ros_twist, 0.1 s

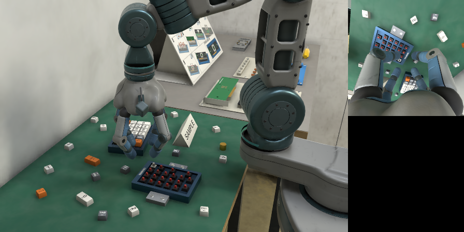R 476 -61 97, 0 0 -100, 79 -62 0, 46, tips 0 -32 157, 32 0 158, 0 33 158, -32 0 158. Base. Camera 405 638 530, 0 -89 -46, -100 -1 1

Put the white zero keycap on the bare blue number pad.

twist: {linear: {x: 0.206, y: 0.123, z: 0.001}, angular: {x: 0.00, y: 0.02, z: -0.03}}
gripper: {position: 0.046}
thumb: {thumb_x: 0.000, thumb_y: 0.000, thumb_z: 0.000}
index: {index_x: 0.000, index_y: 0.000, index_z: 0.000}
middle: {middle_x: 0.000, middle_y: 0.000, middle_z: 0.000}
ring: {ring_x: 0.000, ring_y: 0.000, ring_z: 0.000}
cmd_vel: {linear: {x: 0.000, y: 0.000}, angular: {z: 0.00}}
